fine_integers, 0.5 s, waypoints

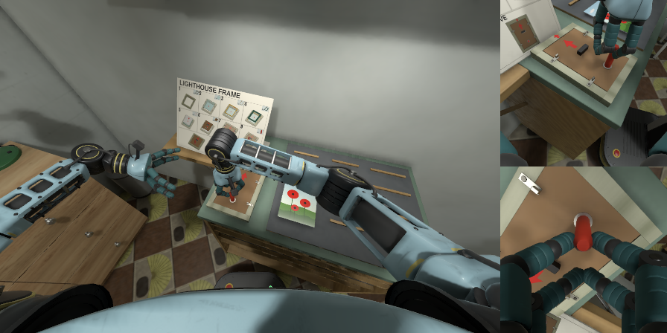R 420 70 76, 0 1 -100, -35 94 1, 10, tips 18 -13 130, 19 13 131, -19 6 128, -19 -6 128. L 445 237 151, 12 -89 -44, -97 -21 16, 112, tips 19 88 117, 19 -88 117, -19 -88 118, -19 87 118. Base. Camera 128 2 603, 60 -1 -80, -1 -100 0
41971,7042,7617,5652,-30899,-97,1003,1835,-1339,13038,1857,1285,13057,-1857,555,12797,-1857,-571,12808,44533,23653,15077,17461,-12775,9359,11170,1858,8848,11725,1857,-8845,11726,-1857,-8785,11765,-1857,8747,11788,0,0,0

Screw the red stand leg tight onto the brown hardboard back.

42073,6544,7557,1297,-31383,-82,2002,1826,-1943,13070,1857,1900,13080,-1857,1149,12852,-1857,-1165,12861,44522,23663,15083,17467,-12781,9357,11170,1858,8854,11744,1857,-8864,11758,-1857,-8848,11704,-1857,8878,11674,12,3,5
